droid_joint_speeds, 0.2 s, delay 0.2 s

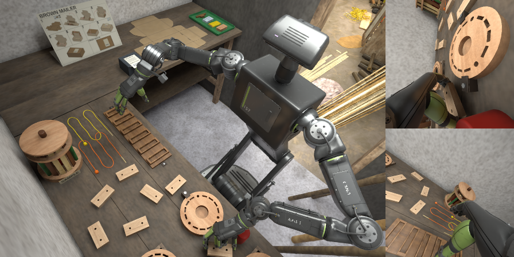R joints 61 67 -37 117 -113 90 -142, 468 -325 268, 0 0 -100, 100 0 0, 96, tips 15 -12 123, 21 106 124, 4 106 125, -13 107 122, -28 104 102. L joints 51 66 -79 123 17 -54 25, 459 264 44, 36 40 -85, -74 67 0, 85, tips 15 3 124, 24 -96 125, 6 -96 125, -10 -40 60, -21 -39 54. Torso joints 455. Base. Camera 747 331 1001, -44 -46 -77, -80 60 9

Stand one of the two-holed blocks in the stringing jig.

[0.00, 0.00, 0.00, 0.00, 0.00, 0.00, 0.00, 0.00, 0.000, 0.000, 0.000, 0.000, 0.000, 0.000, 0.000, 0.000, 0.000, 0.000, 0.000, 0.000, 0.000, 0.000, 0.000, 0.14, -0.02, 0.19, 0.07, 0.31, -0.13, 0.11, 0.27, 0.000, 0.000, 0.000, 0.000, 0.000, 0.000, 0.000, 0.000, 0.000, -0.002, -0.002, -0.006, -0.002, -0.005, -0.009, 0.000, 0.000, 0.000, 0.00]
